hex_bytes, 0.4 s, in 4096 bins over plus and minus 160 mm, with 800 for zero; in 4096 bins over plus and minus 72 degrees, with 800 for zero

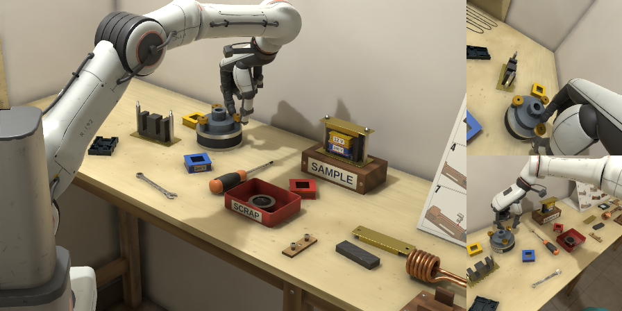R 15 712 1718, 0 100 1, -48 -1 88, 18, tips 21 39 176, 22 95 178, 9 62 105, -14 57 94, -30 55 84. Base. Camera 799, 0 43 90, 100 -1 0

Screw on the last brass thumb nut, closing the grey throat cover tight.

8067FA7FD802802817EA18088417FF7FB7D0803800800800800800800800800800800800800
